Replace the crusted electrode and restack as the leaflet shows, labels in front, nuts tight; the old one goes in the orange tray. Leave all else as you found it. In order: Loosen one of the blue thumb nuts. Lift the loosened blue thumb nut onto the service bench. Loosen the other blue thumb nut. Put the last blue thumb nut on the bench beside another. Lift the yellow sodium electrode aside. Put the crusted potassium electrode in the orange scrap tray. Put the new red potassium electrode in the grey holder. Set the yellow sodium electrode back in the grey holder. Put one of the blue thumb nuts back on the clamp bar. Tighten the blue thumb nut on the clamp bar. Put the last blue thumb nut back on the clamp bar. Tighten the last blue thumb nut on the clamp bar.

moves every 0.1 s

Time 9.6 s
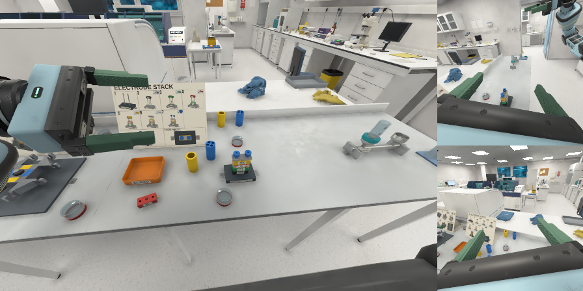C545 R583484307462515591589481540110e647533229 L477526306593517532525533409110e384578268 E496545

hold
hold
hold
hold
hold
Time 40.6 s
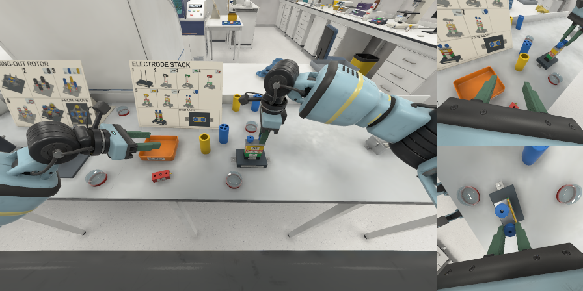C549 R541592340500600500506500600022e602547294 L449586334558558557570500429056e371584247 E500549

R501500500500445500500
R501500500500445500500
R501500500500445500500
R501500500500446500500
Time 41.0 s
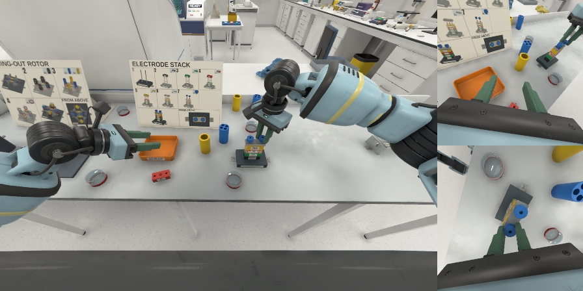C549 R541592340499600500430499572022e602546294 L449586334558558557570500429056e371584247 E500549

R501500500500445500500
R501500500500445500500
R501500500500445499500
R501500500500445499500
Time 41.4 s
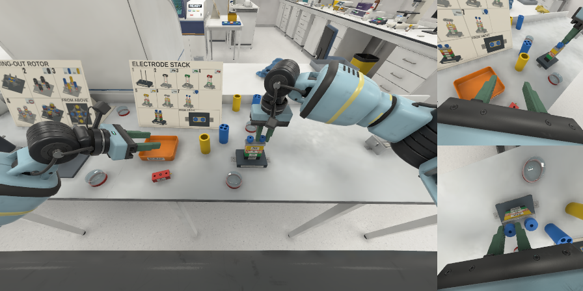C549 R541592340499600500400499498022e602546294 L448586334558558557570500429056e371584247 E500549

R500501500500445500500
R500500500500448500500e500496500
R500500500500461500500
R500500500500477500500
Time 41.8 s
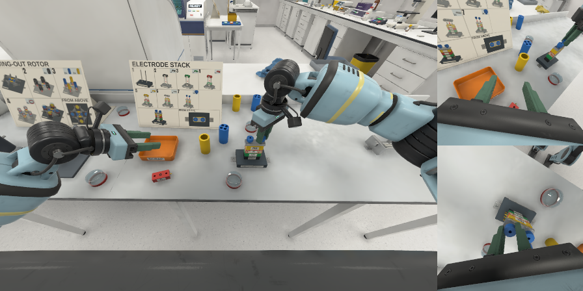C549 R541592340499600500423499437022e602545294 L448586334558558557570500429056e371584247 E500549

R500500500500489500500
hold
hold
R500500500500501500510
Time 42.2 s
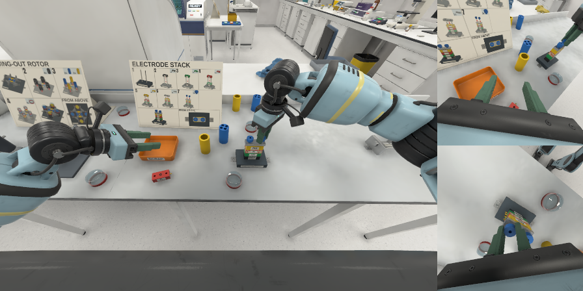C549 R541592340499600500426499432022e602545294 L448586334558558557570500429056e371584247 E500549

hold
R500500500500500500500
hold
R500500500500501500500
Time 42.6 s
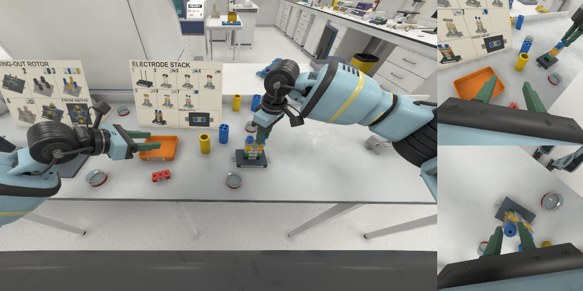C549 R541592340499600500426499433032e602545294 L448586334558558557570500429056e371584247 E500549

R500500500500507500500
R500500500500515500500
R500500500500531500500
R500500500500545500500
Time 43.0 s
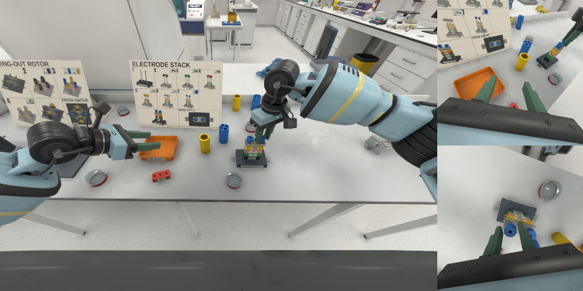C549 R541592340499600500408499462032e602546294 L448586334558558557570500429056e371584247 E500549

R500500500500551500500
R500500500500552500500
R500500500500552500500
R500500500500552500500e501498500
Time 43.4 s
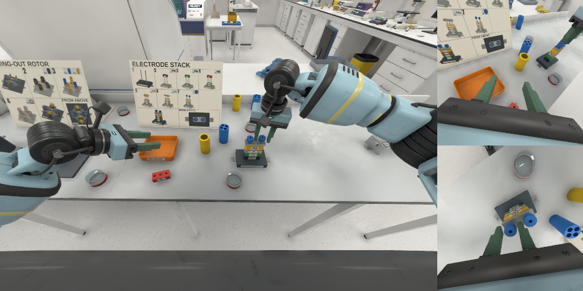C549 R541592340500600500408500538032e602546294 L448586334558558557570500429056e371584247 E500549

R500500500500552500500
R500500500500553500500
R500499500500553500500
R500500500500552500500
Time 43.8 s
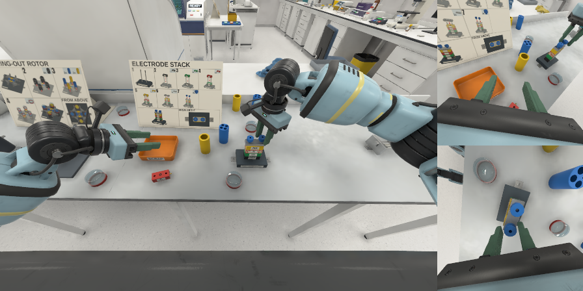C549 R541592340500600500462500593032e602546294 L448586334558558557570500429056e371584247 E500549

R500500500500552500500
R500500500500553500500
R500500500500552500500
R500500500500552500500e500499500
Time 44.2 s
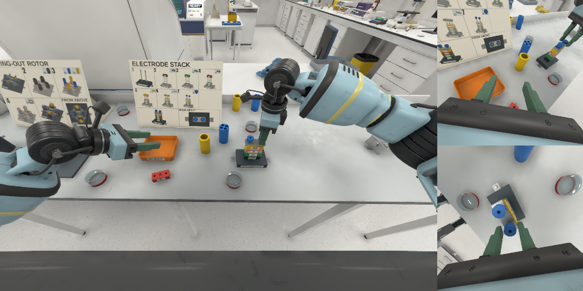C549 R541592340500600500539500592032e602547294 L448586334558558557570500429056e371584247 E500549

R500500500500553500500
R500500500500553500500
R500501500500553500500
R500500500500552500500
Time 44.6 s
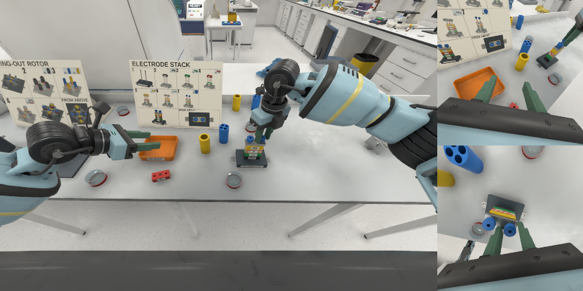C549 R541592340500600500593501537032e602547294 L448586334558558557570500429056e371584247 E500549

R500500500500552500500
R500500500500552500500
R500500500500552500500
R500500500500551500500e500498500
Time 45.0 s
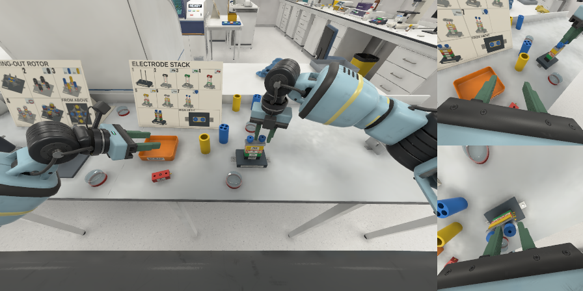C549 R541592340499600500592501460032e602549294 L448586334558558557570500429056e371584247 E500549

R500500500500544500500
R500500500500534500500
R500500500500520499500
hold
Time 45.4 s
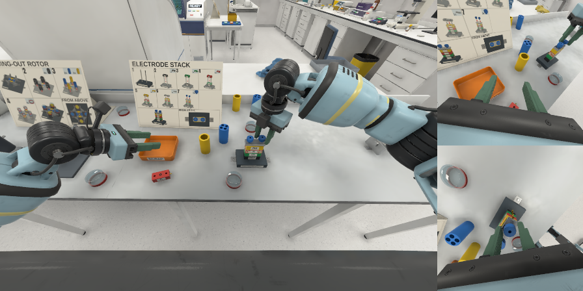C549 R541592340500600500567500426032e602548294 L448586334558558557570500429056e371584247 E500549

hold
R500501500500500500468
hold
R500500500
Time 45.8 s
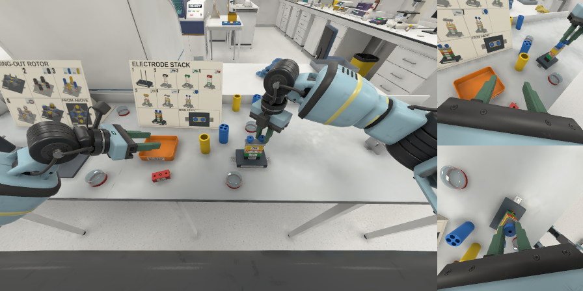C549 R541592340500600500567500426022e602548294 L448586334558558557570500429056e371584247 E500549

hold
R500500500500496500500
R500500500500477500500
R500500500500458500500
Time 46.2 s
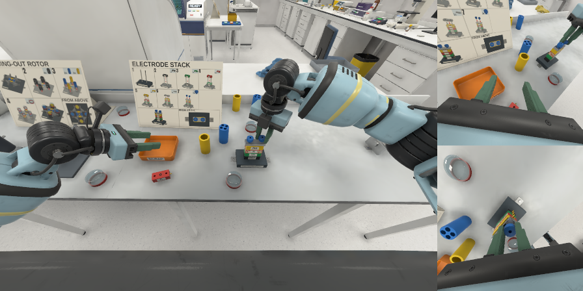C549 R541592340500600500583500444022e602548294 L448586334558558557570500429056e371584247 E500549

R500500500500450500500
R500500500500448500500
R500500500500447500500
R500500500499447500500
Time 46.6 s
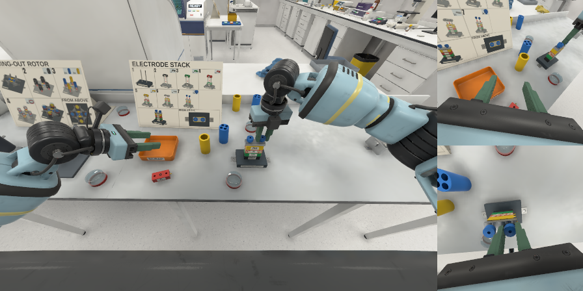C549 R541592340500600500598500519022e602548294 L448586334558558557570500429056e371584247 E500549

R500500500499448500500
R500500500500448500500
R500500500500448500500
R500500500500447500500
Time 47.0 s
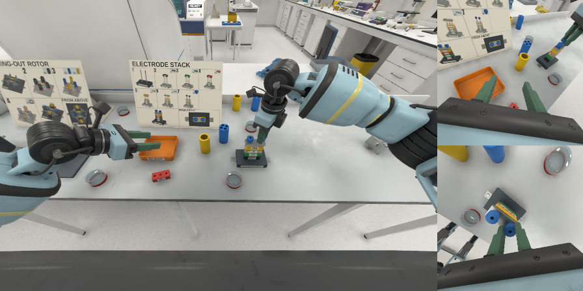C549 R541592340500600500556500583022e602547294 L448586334558558557570500429056e371584247 E500549

R501500500500448500500
R501500500500448500500
R501500500500447500500
R500500500500447500500
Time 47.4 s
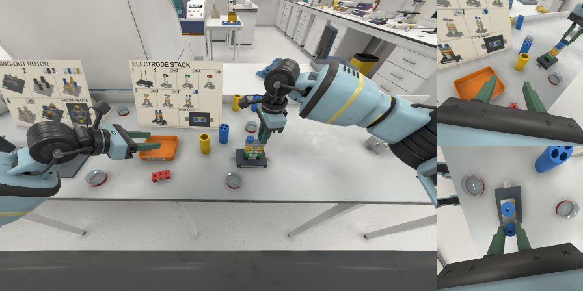C549 R541592340499600500481500598022e602547294 L449586334558558557570500429056e371584247 E500549

R500500500500448500500e501495500
R501500500500448500500
R501500500500447500500
R501501500500447500500
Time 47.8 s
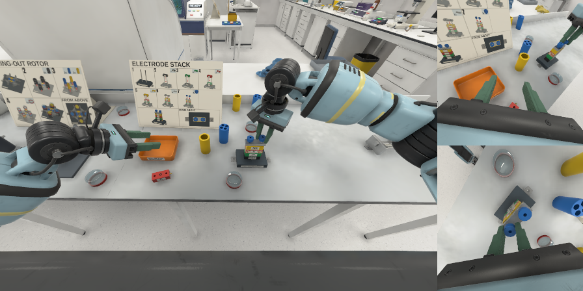C549 R541591340499600500417499555022e602546294 L449586334558558557570500429056e371584247 E500549

R500501500500448500500
R500500500500450500500
R500498500500462500500
R500497500500477500500
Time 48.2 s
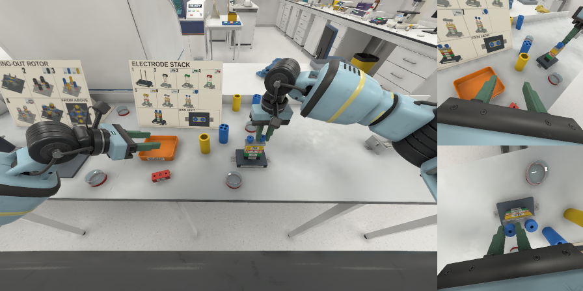C549 R541591340499600500400499495022e602545294 L448586334558558557570500429056e371584247 E500549

R500497500500490500500
hold
hold
hold
R500493500
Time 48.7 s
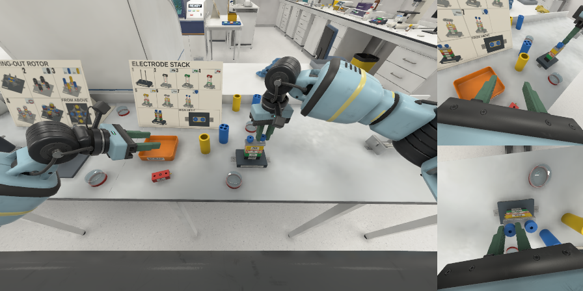C549 R541590340499600500401499490022e602545294 L448586334558558557570500429056e371584247 E500549

R500485500
R500481499
R500481496
R501476485
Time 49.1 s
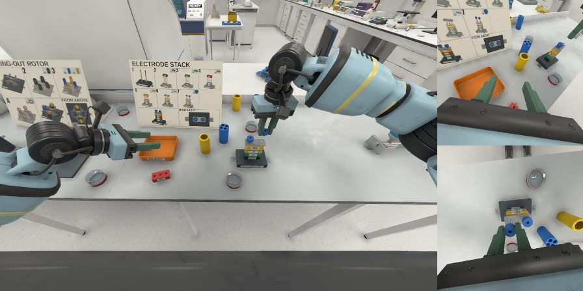C549 R541582338499600500400499490022e602542294 L448586334558558557570500429056e371584247 E500549

R502470472
R502467463e515475490
R502468458e517470487
R503468456e515474487
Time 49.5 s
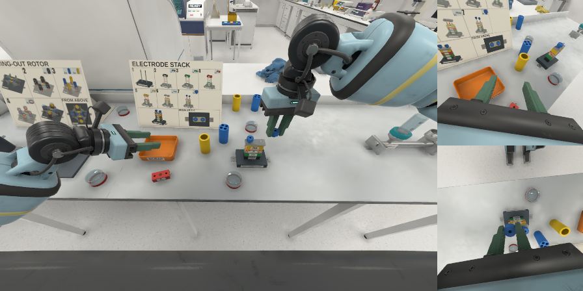C549 R542568322499600501401500490022e608532290 L448586334558557557570500429056e371584247 E500549

R504470454e515474485
R506476452e517478483
R508483450e519485482
R511498452e520497483
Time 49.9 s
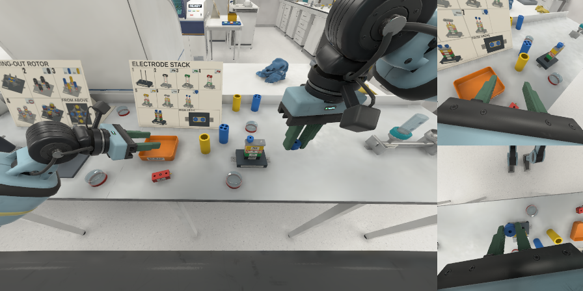C549 R545559301500600501401500490022e616523282 L448586334558557557570500429056e371584247 E500549

R513513458e521504483
R511531477
R507545498
R504552512 L500500501
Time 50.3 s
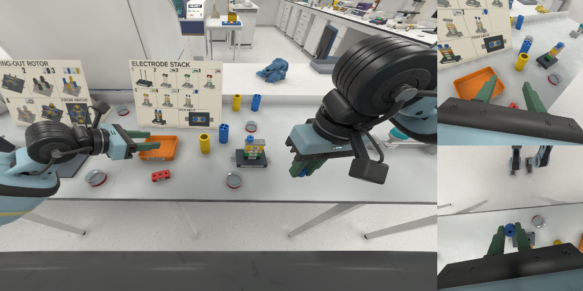C549 R549574294500600500401500490022e623529278 L448585334558558557570500429056e371583247 E500549

R502552517
R502551518e502523501
R502551518e500526501
R502551519e498529502
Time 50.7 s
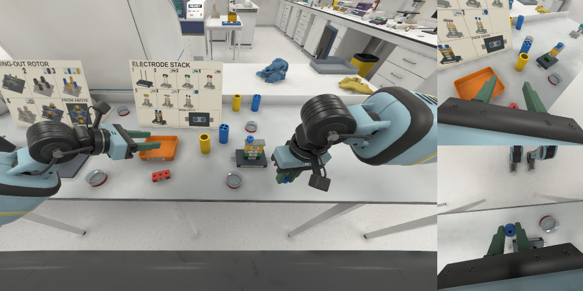C549 R550597302500600500400500490022e623541279 L448586334558557557570500429056e371584247 E500549

R502551518
R501546513
R500540507
R500530503500499500500
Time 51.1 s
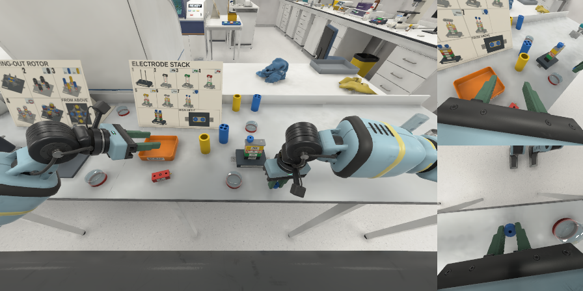C549 R550616307500600500400500490022e621552279 L449586334558558557570500429056e371584247 E500549

R500519501
R500513500
R500510500
R500505500
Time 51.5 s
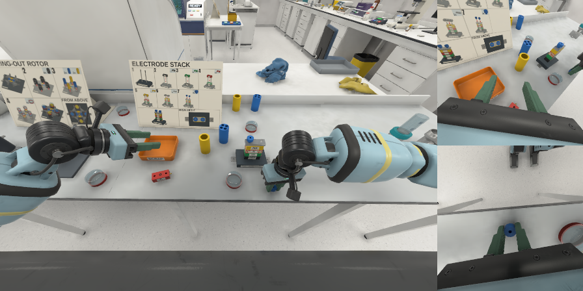C549 R550621307500600500401500490022e621555279 L449586334558558557570500429056e371584247 E500549

hold
hold
R500502500500500500516
hold
hold
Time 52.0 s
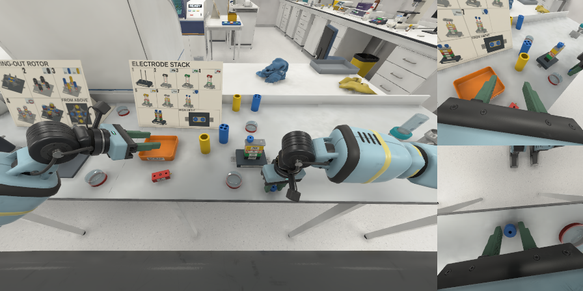C549 R550621307500600500401500490038e621555279 L449586334558558557570500429056e371584247 E500549

hold
R500498500
R500491500
R500481500
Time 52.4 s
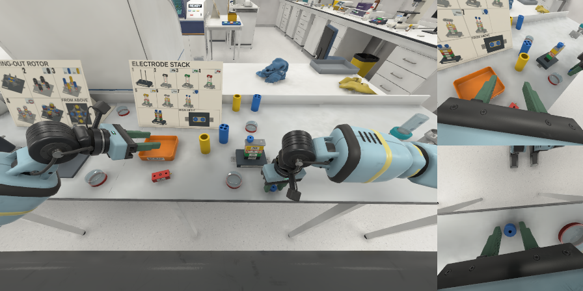C549 R550620307500600500401500489038e621555279 L449586334558558557570500429056e371584247 E500549

R500467500
R500457501e503476501
R500450501500501500500
R499448502500506500500
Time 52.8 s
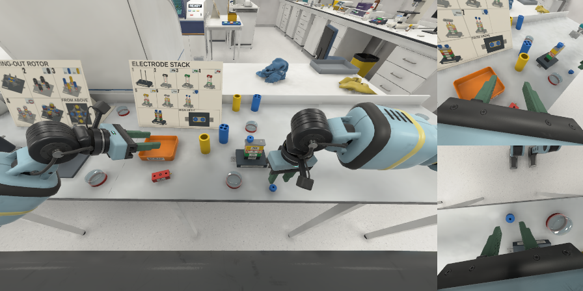C549 R550602307500600500400500490038e622546280 L449586334558557557570500429056e371584247 E500549

R497453506500521500500
R494461510499537500503
R492473513499547500500e489484509
R492483514500551499500e489487509
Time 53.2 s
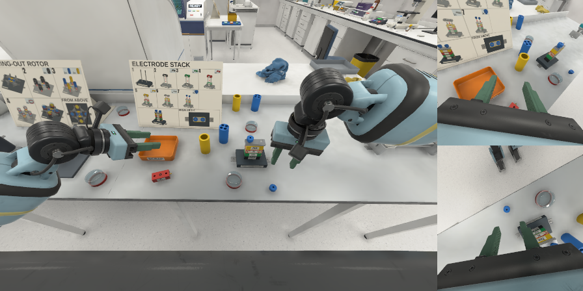C549 R548585311499600500407499538041e619538282 L449586334558558557570500429056e371584247 E500549

R492489514500553499500e490491508
R492493513500553500500e490492507
R492495513500552500500
R492498513500552500500
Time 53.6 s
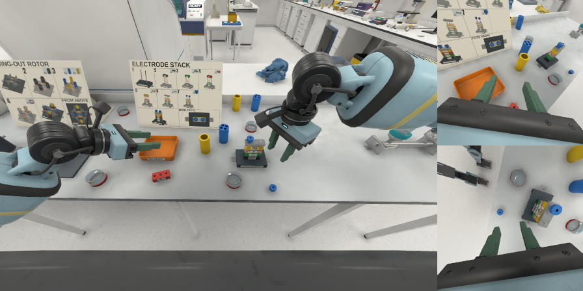C549 R544581317500600500462500592041e614534286 L449586334558558557570500429056e371584247 E500549

R492499514500553500500
R492499514500553500500
R492500513500552500500e491496506
R492501513501552500500e490494506
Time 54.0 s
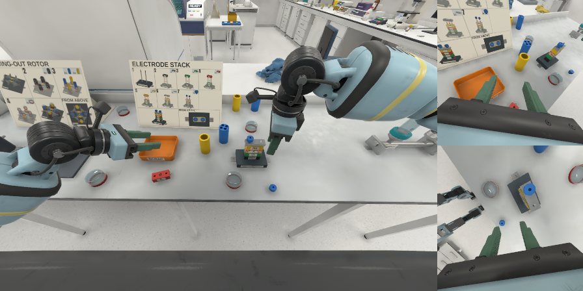C549 R541581322499600499539501592041e610533289 L449586334558558557570500429056e371584247 E500549

R493501514501552499500e489495506
R492500514500552499500e489496506
R492502513500552500500e489497506
R492502513500553500500e489498506
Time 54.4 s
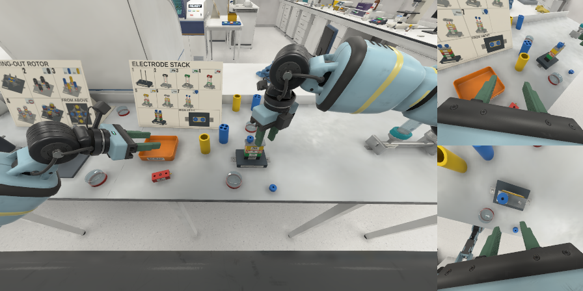C549 R538581328500600499593500537041e605531292 L449586334558558557570500429056e371584247 E500549

R492500514501552500500e489496505
R493501513501552500500
R492501513500552500500
R492501513500552500500
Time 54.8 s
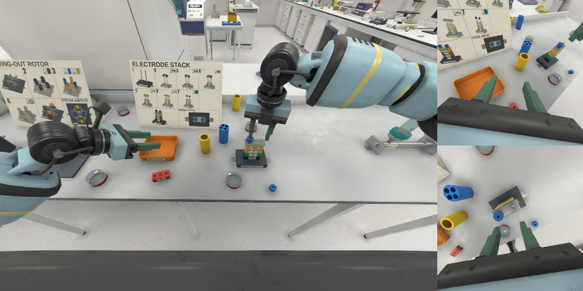C549 R534582334499600500592500461041e600531294 L449586334558558557570500429056e371584247 E500549

R492501513500550500500
R493500512500547500500
R494500510500538500500e491496503
R496500507501527500500e493494502
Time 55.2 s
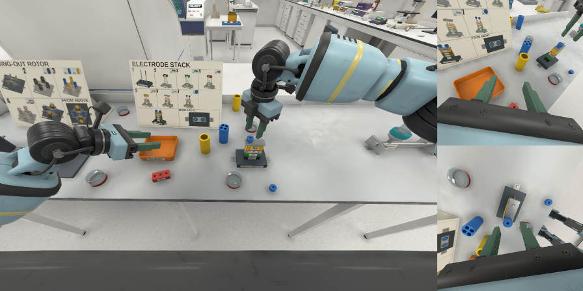C549 R531582339499600500547500411041e595530296 L449586334558558557570500429056e371584247 E500549

R498501503500515500500
R500500501500505500500
hold
hold
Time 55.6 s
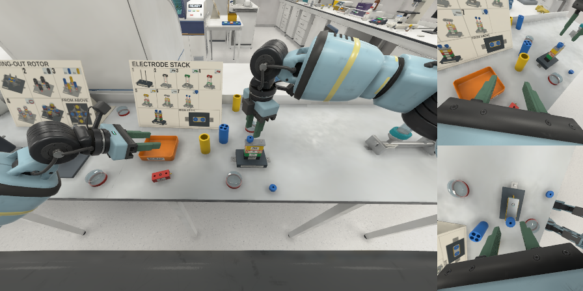C549 R531582340499600500534500406041e594529296 L449586334558558557570500429056e371584247 E500549

hold
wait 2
R500506499500500500491
R499512499
R499518499
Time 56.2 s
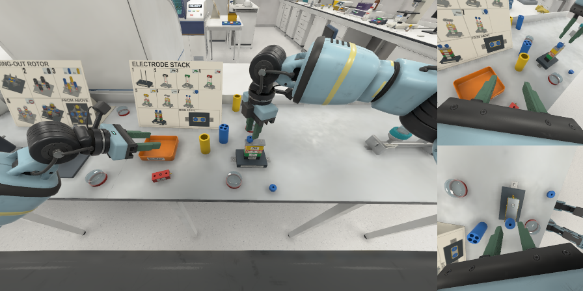C549 R530586340499600500534500406032e594530297 L449586334558558557570500429056e371584247 E500549

R499520499
R500518500
R500514500
R500507500
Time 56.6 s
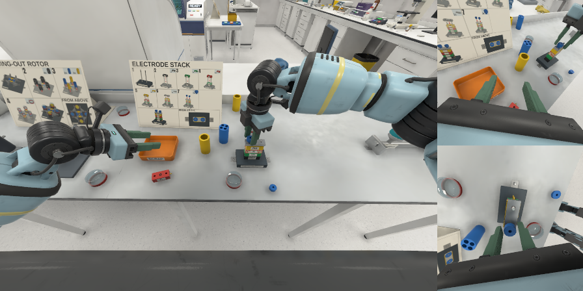C549 R530593340499600500534500406032e594534297 L449586334558558557570500429056e371584247 E500549

hold
hold
R500500500500499499468
hold
R500500500500500500500
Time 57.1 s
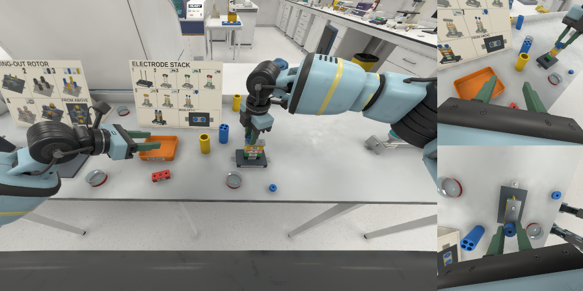C549 R530593340500600500535500406023e594534297 L449586334558558557570500429056e371584247 E500549

hold
R500500499500497500500
R500500500500479500500
R500500500500459500500
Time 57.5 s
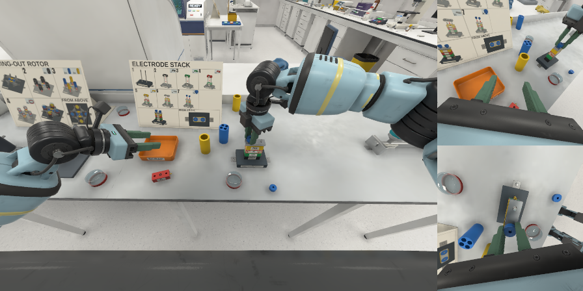C549 R530593340500600500547500412022e594534297 L449586334558558557570500429056e371584247 E500549

R500500500500450500500
R500500499500449500500
R500500499500449500500
R500500499499448500500
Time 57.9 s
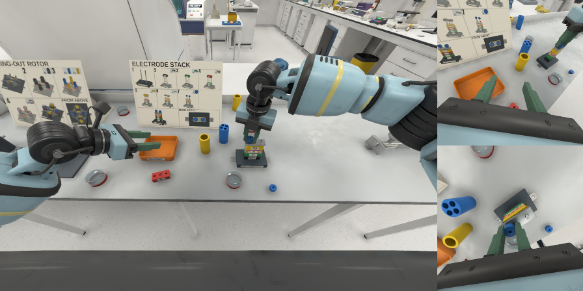C549 R530593340500600500595500468022e594536297 L449586334558558557570500429056e371584247 E500549

R500500499499448500500e500499500
R500500499500449500500
R500500499500448499500
R500500499499448499500
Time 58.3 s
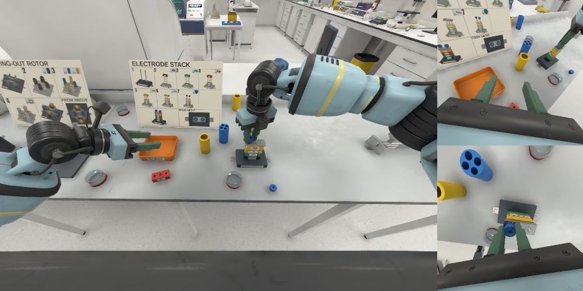C549 R530592340500600501590500544022e594536297 L449586334558558557570500429056e371584247 E500549

R500500499499449499500
R500500499500449499500
R500500499500449499500
R500500499500449499500
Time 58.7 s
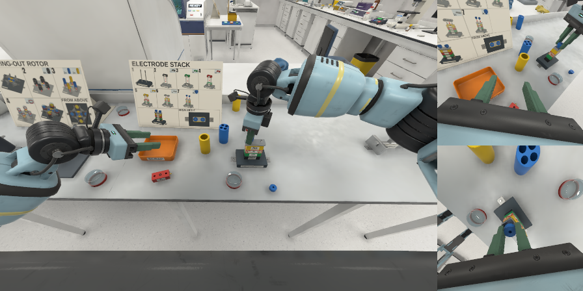C549 R530592340499600500534500594022e594537297 L449586334558558557570500429056e371584247 E500549

R500500500500449499500e499499500
R500500500500448499500
R500500500500448499500
R500500500500449499500
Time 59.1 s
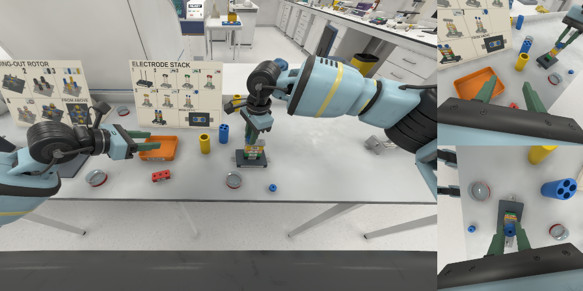C549 R530593340500600500458500591022e594538297 L448586334558558557570500429056e371584247 E500549

R500500500500449499500
R500500500500449499500
R500500500500449499500
R500500500500448499500e500498500
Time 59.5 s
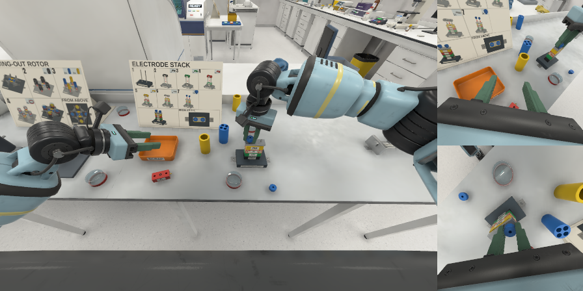C549 R530593340500600500407499536022e594539297 L448586334558558557570500429056e371584247 E500549

R500501500500448499500
R500501500500449499500
R500501500500449499500
R500501500500451499500
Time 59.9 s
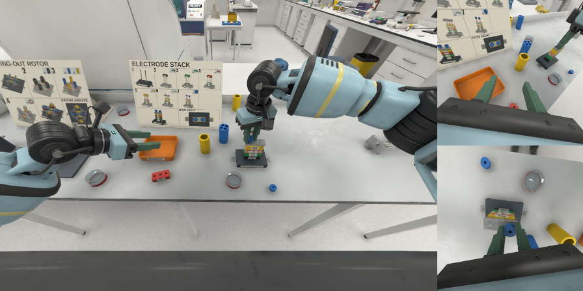C549 R530592340499600500408499460022e594539297 L449586334558558557570500429056e371584247 E500549

R500500500500463499500
R500500500500478499500
R500500500500489499500
hold
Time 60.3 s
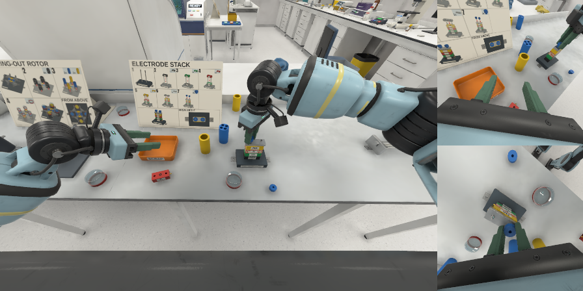C549 R530592340499600500430500428022e594539297 L449586334558558557570500429056e371584247 E500549

hold
R500500500500501499510
hold
hold
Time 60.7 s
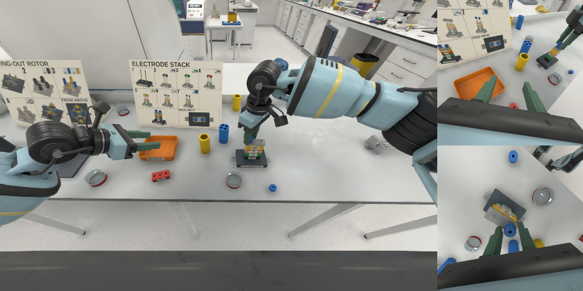C549 R530592340500600500430500428032e594539297 L449586334558558557570500429056e371584247 E500549

hold
R500500500500501500500
R500500500500506500500
R500500500500515500500
